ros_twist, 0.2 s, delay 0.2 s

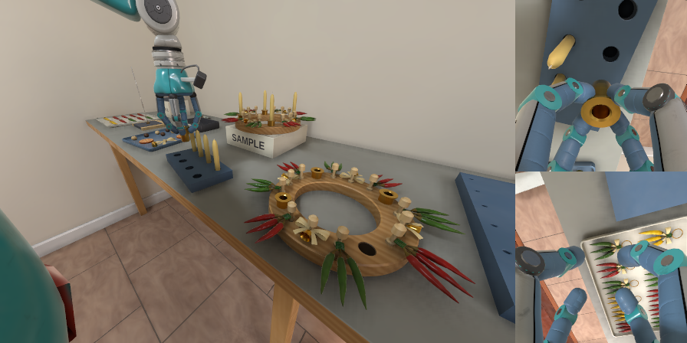R 358 -321 245, -1 0 -100, 47 -88 -1, 40, tips 0 -27 123, 26 0 123, 0 27 123, -27 0 123. L 364 463 124, 0 0 -100, -64 -77 0, 18, tips 0 16 123, 16 0 123, 0 -16 123, -15 0 123. Base. Head 38 29. Camera 148 57 233, 69 55 -48, 62 -78 0

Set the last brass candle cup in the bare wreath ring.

right_twist: {linear: {x: 0.000, y: 0.000, z: 0.000}, angular: {x: 0.00, y: 0.00, z: 0.00}}
right_gripper: {position: 0.040}
right_thumb: {thumb_x: 0.000, thumb_y: 0.000, thumb_z: 0.000}
right_index: {index_x: 0.000, index_y: 0.000, index_z: 0.000}
right_middle: {middle_x: 0.000, middle_y: 0.000, middle_z: 0.000}
right_ring: {ring_x: 0.000, ring_y: 0.000, ring_z: 0.000}
left_twist: {linear: {x: 0.001, y: -0.259, z: 0.030}, angular: {x: 0.02, y: -0.01, z: 0.36}}
left_gripper: {position: 0.004}
left_thumb: {thumb_x: 0.000, thumb_y: 0.000, thumb_z: 0.000}
left_index: {index_x: 0.000, index_y: 0.000, index_z: 0.000}
left_middle: {middle_x: 0.000, middle_y: 0.000, middle_z: 0.000}
left_ring: {ring_x: 0.000, ring_y: 0.000, ring_z: 0.000}
cmd_vel: {linear: {x: 0.000, y: 0.000}, angular: {z: 0.00}}
head: {pan: 0.00, tilt: 0.00}
